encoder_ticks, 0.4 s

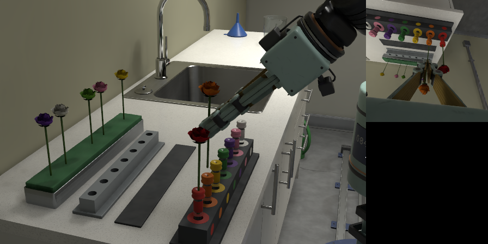R joints -37 36 99 -61 53 120, 834 315 223, 53 -47 -71, 66 75 0, 2. Torso joints 148. Base. Camera 1194 1057 562, -35 -86 -38, -93 37 0
1625,2459,3177,1359,2649,3418,2,148,0,0,2048

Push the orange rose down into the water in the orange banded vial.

1625,2475,3189,1339,2636,3449,0,148,0,0,2048
